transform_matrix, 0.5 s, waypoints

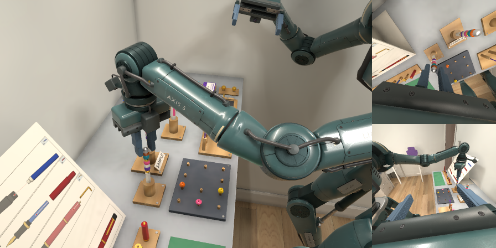R 420 -114 332, -3 96 -27, 99 7 15, 110. L 612 257 156, 0 -1 -100, -61 -79 0, 21. Camera 400 700 593, 20 -77 -61, -96 -26 1
right matrix: -0.159 0.987 -0.031 0.420 0.262 0.072 0.962 -0.114 0.952 0.145 -0.270 0.332; gripper: 0.110
left matrix: 0.790 -0.614 0.005 0.612 -0.614 -0.790 -0.006 0.257 0.007 0.002 -1.000 0.156; gripper: 0.021

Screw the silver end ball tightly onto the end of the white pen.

left matrix: 0.790 -0.613 0.005 0.612 -0.613 -0.790 -0.006 0.256 0.007 0.002 -1.000 0.156; gripper: 0.000
